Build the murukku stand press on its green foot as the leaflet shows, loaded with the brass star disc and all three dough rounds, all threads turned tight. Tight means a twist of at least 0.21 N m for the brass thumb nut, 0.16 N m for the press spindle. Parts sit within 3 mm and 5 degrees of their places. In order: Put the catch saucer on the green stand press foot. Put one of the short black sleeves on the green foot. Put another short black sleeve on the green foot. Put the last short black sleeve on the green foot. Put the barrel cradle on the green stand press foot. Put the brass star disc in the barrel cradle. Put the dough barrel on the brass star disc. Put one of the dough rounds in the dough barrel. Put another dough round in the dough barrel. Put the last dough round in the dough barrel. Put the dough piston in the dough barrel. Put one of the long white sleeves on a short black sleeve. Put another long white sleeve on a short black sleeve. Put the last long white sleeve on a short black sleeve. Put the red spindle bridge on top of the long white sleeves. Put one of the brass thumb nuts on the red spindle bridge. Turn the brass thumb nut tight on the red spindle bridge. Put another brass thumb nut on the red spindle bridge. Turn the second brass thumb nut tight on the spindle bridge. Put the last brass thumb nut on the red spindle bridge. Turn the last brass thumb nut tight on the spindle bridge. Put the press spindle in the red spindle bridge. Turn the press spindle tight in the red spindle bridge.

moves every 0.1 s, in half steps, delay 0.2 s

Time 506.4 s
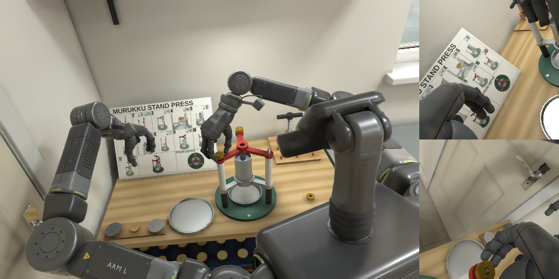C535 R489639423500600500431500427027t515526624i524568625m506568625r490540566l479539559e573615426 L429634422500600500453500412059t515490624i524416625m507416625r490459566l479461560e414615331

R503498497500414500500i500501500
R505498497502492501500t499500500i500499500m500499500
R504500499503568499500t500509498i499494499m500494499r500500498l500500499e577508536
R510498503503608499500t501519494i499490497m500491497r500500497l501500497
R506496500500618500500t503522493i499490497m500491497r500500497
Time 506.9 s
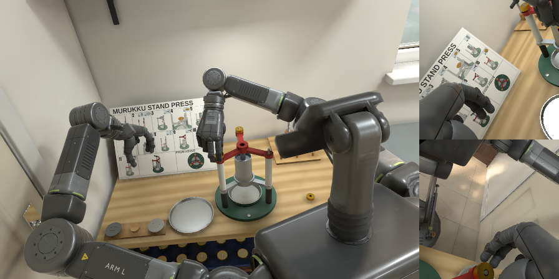C535 R488640423500600500460500408023t514528624i524566625m506566625r490540566l478539559e564614422 L429634422500600500453500412059t515490624i524416625m507416625r490459566l479461560e414615331

R503496497502616501500t504518494i498489497m500490496r500500497l501501497e605478520
R503496497502614501500t504518494i498488497m500489496r500500497
R503496497501608503500r500500497l500500498e567438494
R503496499499600502500r500500497l500500498
R503496499501598503500t504520493l500500498
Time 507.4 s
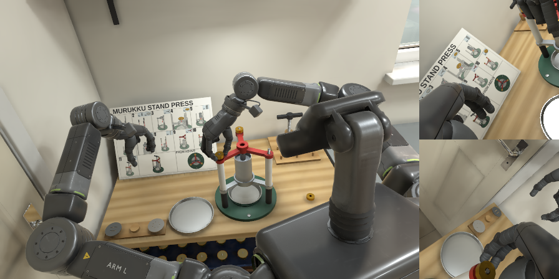C535 R489640423501600500400501493019t514530624i524565625m506565624r490540560l479540555e588607427 L429634422500600500453500412059t515490624i524416625m507416625r490459566l479461560e414615331

R503496499501598503500r500501497l500501498
R503496499502600501500e478420462
R503498499502604501500
R501498498502608501500r500501499l500501499
R500496500500614500500e414446446
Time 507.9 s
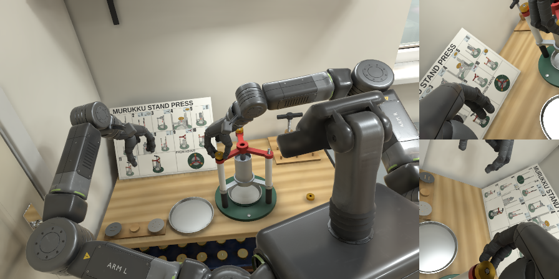C535 R489640423500600499425501566019t514530624i524565625m507564624r490541557l478541552e586587418 L430634422500600500453500412059t515490624i524416625m507416625r490459566l479461560e414615331

R502496501500616500500t502514496i498492498m499493498
R502496501502618501500t501505499i500498500m500498500
R502496501502596501500t501500500i500501500m500501500r500499500l500499501e414524480
R502498501500516500500t501500500i500502500m500502500e481538519
R504500501498434499500t501499500i500503500m500502500
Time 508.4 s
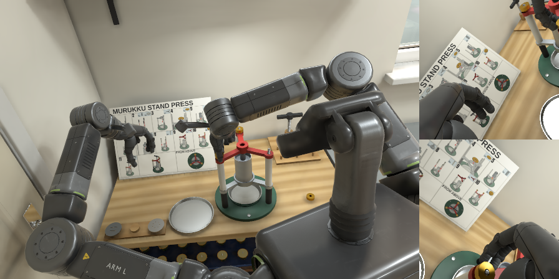C535 R488639423499600501513499599022t514528624i524565625m506565625r490542557l478541552e564581407 L429634422500600500453500412059t515490624i524416625m507416625r490459566l479461560e414615331

R508498500498392499500t501499500i500503500m500503500
R507498498500384500500t499499499i500503500
R503498497499382502500t499499499e584548547
R501498496499382502500
R501498498499388502500t500498500i500501500m500501500r500500503l500500502
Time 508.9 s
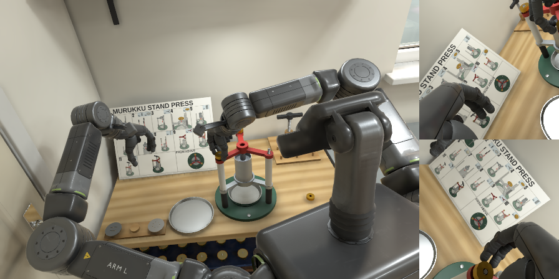C535 R489640423501600500437500578028t514526624i524569625m506569625r490541557l478541552e583591420 L430634422500600500453500412059t515490624i524416625m507416625r490459566l479461560e414615331

R502498501499394502500
R502498501499398502500m500501500r499501505l501499505
R502498501497398501500m500501500r500499505l501500503
R503498499497396501500r500499505l500500503
R503498499499392502500l500500502
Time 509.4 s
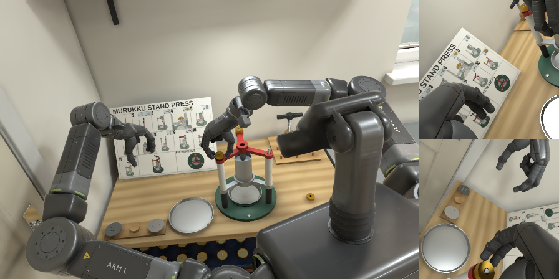C535 R489640423501600500400501495031t514524624i524570625m506570625r490541562l478540557e589608427 L430634422500600500453500412059t515490624i524416625m507416625r490459566l479461560e414615331

R503500499500390500500t501504500i500495500m500496500r500500502l501499503
R503500499500386500500l501499502
R501498498500384500500i500495500m500496500
R503498499500384500500t500502501i499501500m500501500e376466442
R503498497500404500500t500502501m500501500e392448437
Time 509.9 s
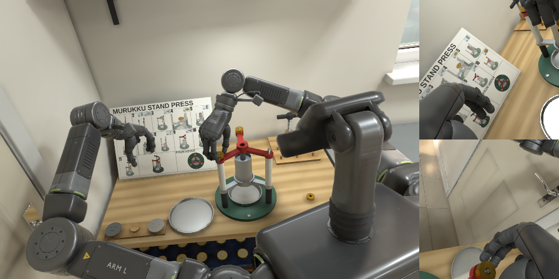C535 R488640423500600499459499409024t515527624i524566626m506567625r490540566l479539560e566617424 L429634422500600500453500412059t515490624i524416625m507416625r490459566l479461560e414615331

R505494497502446501500t500501500i499497500m500498500
Rt501510497i499492498m500493498r500500498l500500498
Rt501519494i499488497m500490497r500500497l500500497
Rt502521493i499489497m500491497r500500497l501500497
R504498499500502500500t502521493i499488497m499489496r500500497l501501497
